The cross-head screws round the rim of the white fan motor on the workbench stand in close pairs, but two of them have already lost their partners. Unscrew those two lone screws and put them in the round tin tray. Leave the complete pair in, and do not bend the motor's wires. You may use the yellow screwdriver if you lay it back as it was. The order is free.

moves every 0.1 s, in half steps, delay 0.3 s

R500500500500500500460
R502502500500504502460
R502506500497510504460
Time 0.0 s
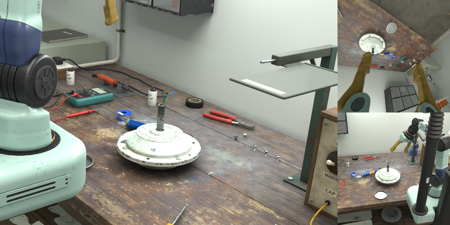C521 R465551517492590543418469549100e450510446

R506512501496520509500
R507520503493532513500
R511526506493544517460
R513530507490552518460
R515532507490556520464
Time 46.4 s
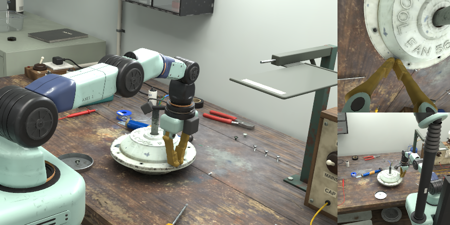C521 R516639529499600507564495576000e484574485

R498500500500530500500
R498500500500528500500
R500500500500518500500
hold
hold
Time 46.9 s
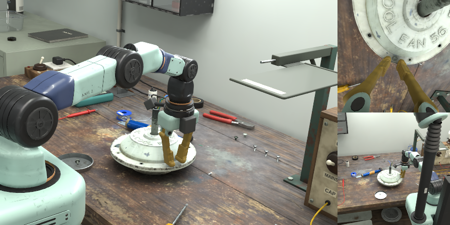C521 R515639528501600507583495556016e483570485

R505502507503500486500
R508502514503500472500
R504504511502500478500
R501506504
R507506495
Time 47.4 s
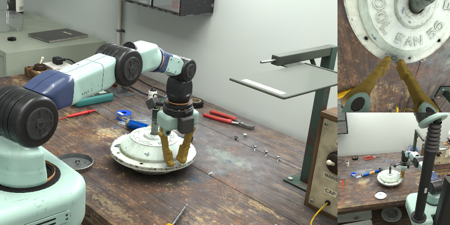C521 R516639529508599508586489551016e480565485

R510506490
R516506491500500500500
R521506496
R522506504
R518508514
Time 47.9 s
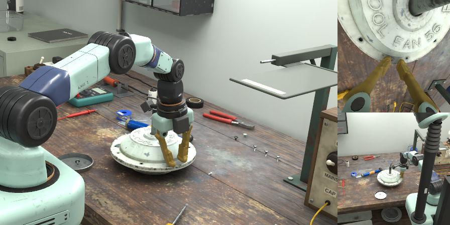C521 R516639529515599509585483551016e480564485

R506508520
R496508520
R491506513
R489502502
R487502495
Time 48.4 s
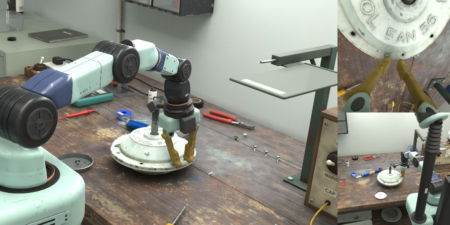C521 R520639530515599509585483551016e481570486

R485502493
R485506491
R487510491
R496510489
R507508487
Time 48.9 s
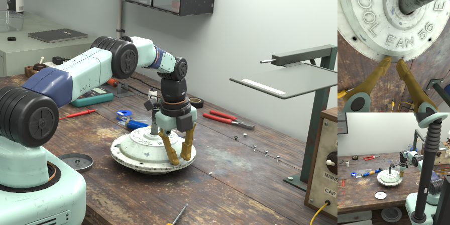C521 R518639531515598509584482551015e480565486

R514508491
R519508496
R519508506
R515508515
R506508520
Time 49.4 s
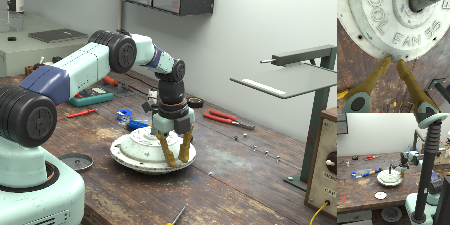C521 R517639528515599509584483551016e481565485

R496508520
R491506513
R489502504
R486502497
R485502493
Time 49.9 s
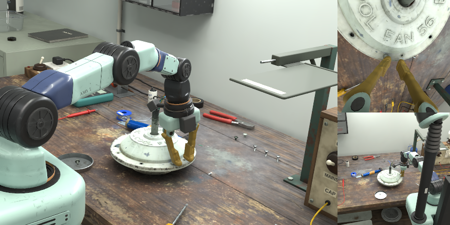C521 R519639531515599509585483551015e481569486

R485506491
R487510491
R496510489
R507510487
R514508491
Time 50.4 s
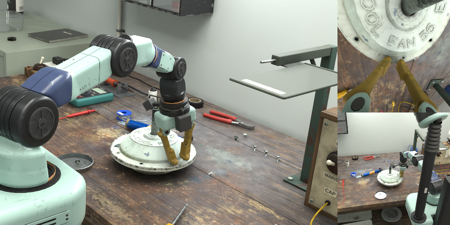C521 R517639530515598509584482551016e479564486

R519506496
R521506506
R517508516
R506508522
R496508520
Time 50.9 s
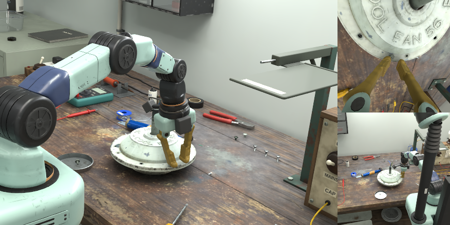C521 R518639528514599509585483551016e481566485

R495502513
R493498505500500502500
R482498490497500514500
R470498478497500526500
R475498481498500522500
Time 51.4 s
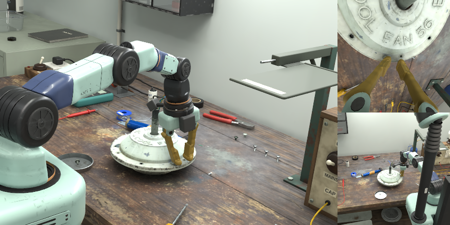C521 R519639531515599509585483551016e481570486

hold
R498500500
hold
hold
R505502505501500484500
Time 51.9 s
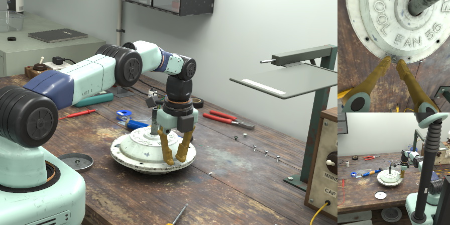C521 R515638528502600507586495551016e483570485

R510504510503500472500
R507504507504500478500
R502506502
R505506495
R510506490
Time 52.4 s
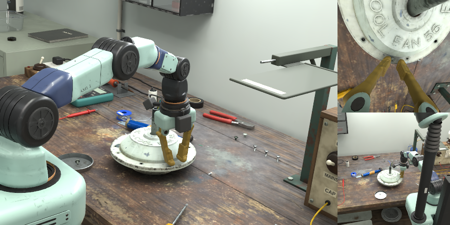C521 R516639530513599508585484551016e479564486

R516506491
R521506496
R521506506
R515508515
R504508521
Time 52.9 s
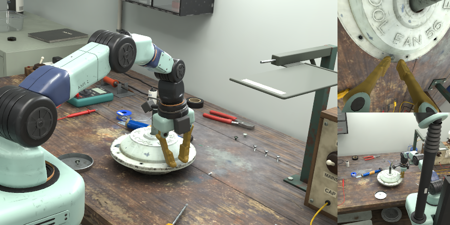C521 R517639528515599509585483551017e481564485

R496508520
R489504512
R487502502
R486502497
R487502493
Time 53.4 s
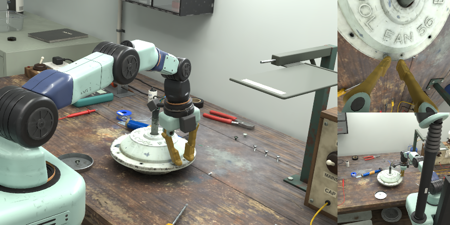C521 R520639531515598509584482551015e481569486

R485506491
R487510491
R494510489
R505510487
R514508491
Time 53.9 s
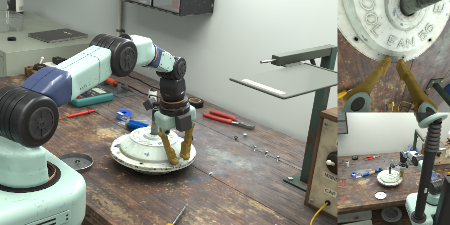C521 R517638530515598509584482550015e479564486

R519508496
R519508506
R515508515
R506508520
R498508520
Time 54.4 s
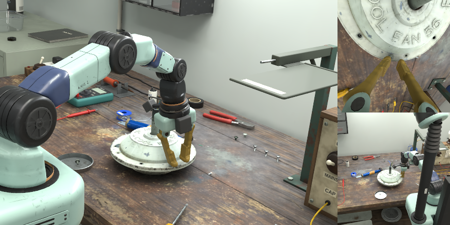C521 R518639528515598509585483551016e481565485

R491506513
R489502504
R488502498
R485502493
R485506491
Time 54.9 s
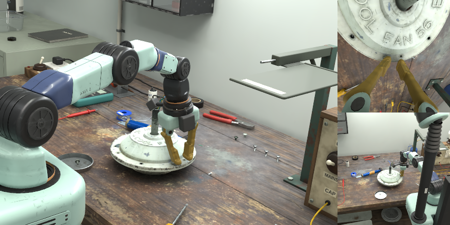C521 R519638531515598509584482551015e481568486

R487510491
R498510489
R505508487
R514508491
R519508496
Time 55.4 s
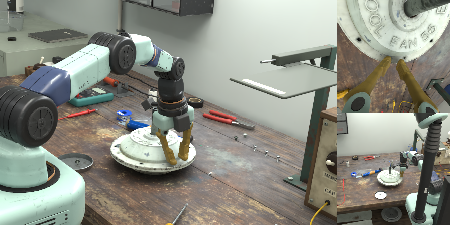C521 R516638530515598509584482551016e479563485

R519506506
R515508515
R506508520
R498508520
R491504515
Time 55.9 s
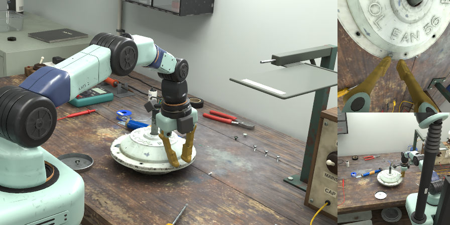C521 R519638529514599509585483551016e481567485

R489502504
R486500497
R487502493
R485506491
R489510492
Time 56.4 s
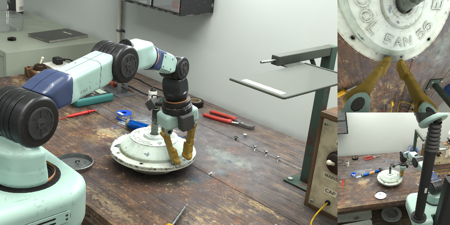C521 R519638531515598509584482551015e480567486

R496510489
R505508487
R514508491
R519506496
R519506506
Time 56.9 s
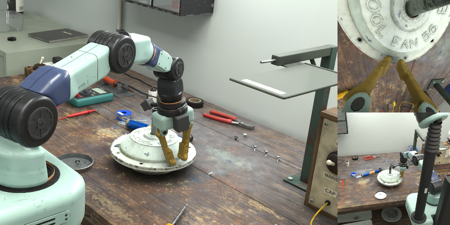C521 R516638529515598509584482550016e480563485

R515508515
R506508520
R498506520
R495502515
R493498507500500502500
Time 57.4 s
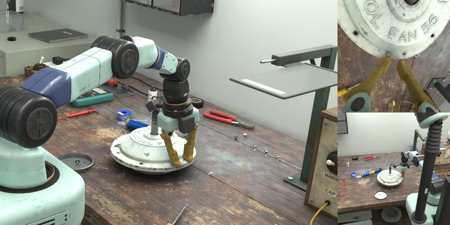C521 R520638529515599509585483550016e481568486

R482498490496500511500
R472498478492500519500
R477500481495500515500
hold
hold
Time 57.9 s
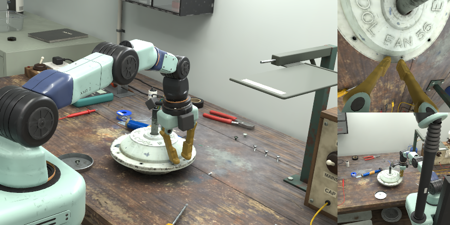C521 R517638530510599507585488551016e481569486

hold
R500500500
R498502500
R498506500501500504500
R498512502503500507500
R500512500503500505500
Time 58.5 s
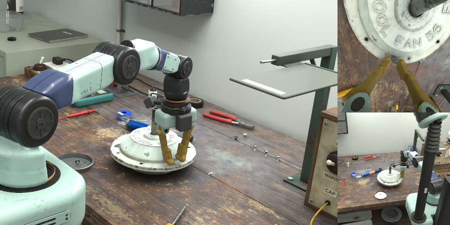C521 R515638528505600505586493551016e481569486

R500508500
hold
R500506500
hold
R500504500500500500493
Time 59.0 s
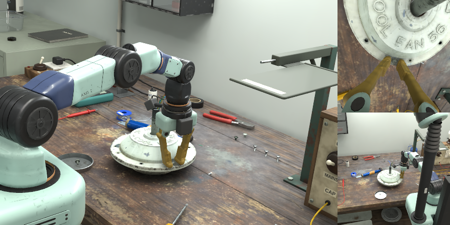C521 R514640529502600507586495551016e482570485

hold
hold
hold
hold
hold
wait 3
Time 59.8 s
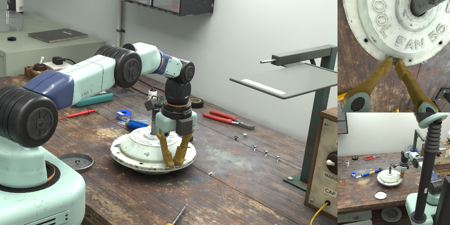C521 R514640529502600507586494551008e482570485

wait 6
R500500500
R500498500
R500496500
R500494500
R500494500
R500496500
hold
hold
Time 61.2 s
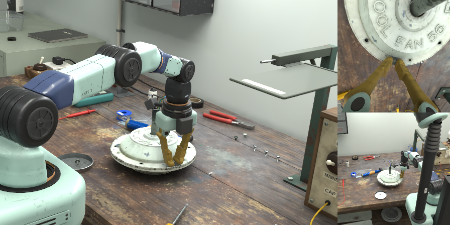C521 R514639529502600507586495551009e482570485

R498492498
R497482495
R487468493500498500500
R473456491
R454444485500496498500
R435438479502492498500
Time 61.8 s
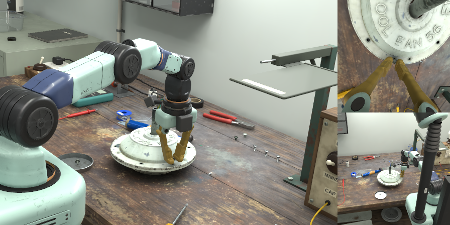C521 R514637528502600507586494551009e481565485

R415444475503488496500
R401456473505486497500
R393474473505484497500
R388490476506480499500
R385508484508476500500
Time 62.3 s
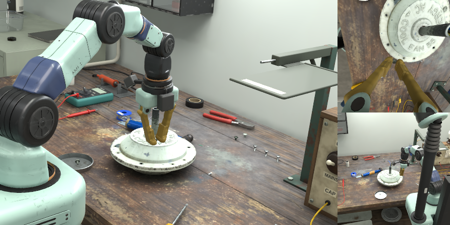C521 R498622524505599510582490557009e469542476

R387522492510472500500
R396532510510472500500
R407542529510474500500
R425552549508478502500
R443556564508482502500
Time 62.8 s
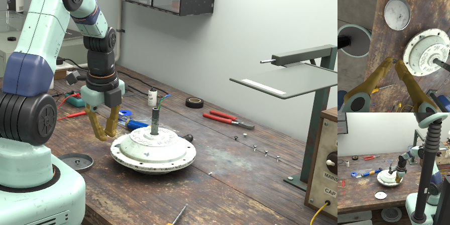C521 R469623520506598519568482571009e455534470

R462554568507486503500
R476548562506490503500
R485536548504494501500
R490524533504496501500
R497512518
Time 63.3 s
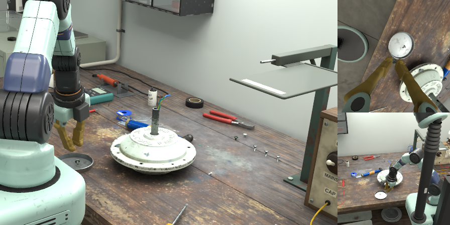C521 R454635532503597525557478579008e451542481

hold
hold
hold
R502512502
R501524506
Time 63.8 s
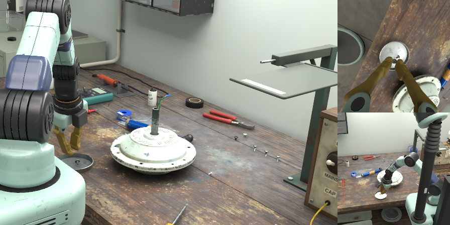C521 R452641540501596527554476581008e450548487

R502534511
R504536513
R502530509
R502518502500500500512
hold
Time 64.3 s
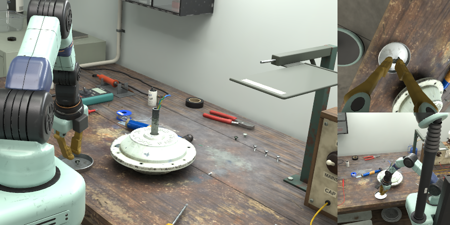C521 R453646541501596527554476581008e451553490

hold
R500500500
hold
hold
hold
